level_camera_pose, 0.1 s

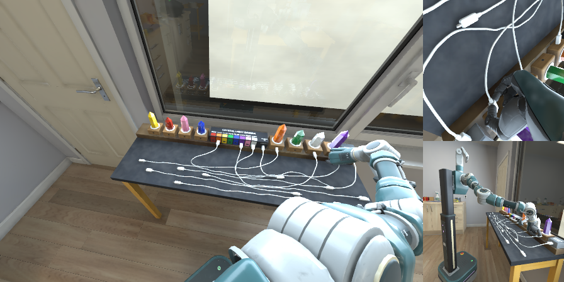R 631 638 444, 53 68 51, -84 51 18, 1, tips 18 35 107, 19 58 108, 7 45 63, -11 43 56, -22 42 51. Base. Head -35 48. Camera 694, 0 75 67, 100 0 0
R658660361553568551416551518001t500500500i500500500m500500500r500500500l500500500 B500500500 E500500

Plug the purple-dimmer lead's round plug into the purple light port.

R658659361552568551416551517000t503525483i506475479m500499501
